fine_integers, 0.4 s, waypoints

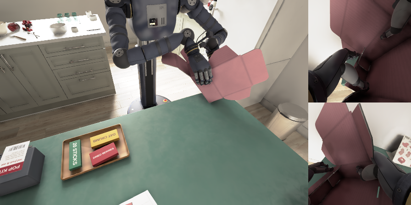R 569 71 1010, 21 27 -94, 97 -16 17, 0, tips 21 51 117, 22 63 126, 5 58 124, -12 54 122, -28 56 109. L 520 165 939, 28 -41 -87, -95 -25 -19, 96, tips 14 8 122, 24 -104 125, 4 -106 125, -12 -107 122, -28 -104 102. Base. Camera 1012 -368 1419, -67 26 -70, 36 93 0
56896,7058,101003,-22808,-19890,-5302,0,2135,5140,11665,2205,6343,12591,467,5762,12427,-1240,5414,12193,-2787,5606,10913,52027,16532,93883,22582,-18292,7316,9600,1443,775,12236,2373,-10360,12493,427,-10644,12513,-1244,-10696,12212,-2777,-10426,10200,0,0,0

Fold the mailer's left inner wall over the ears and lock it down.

57009,6993,100149,-22690,-20080,-4951,0,1643,6345,11045,1982,4368,11831,482,5348,12265,-1241,5477,12194,-2775,5679,10914,51417,17386,99104,22411,-18410,7278,9600,1536,1126,12335,2563,-10726,12307,421,-10650,12507,-1238,-10715,12206,-2774,-10437,10194,-1,0,-2
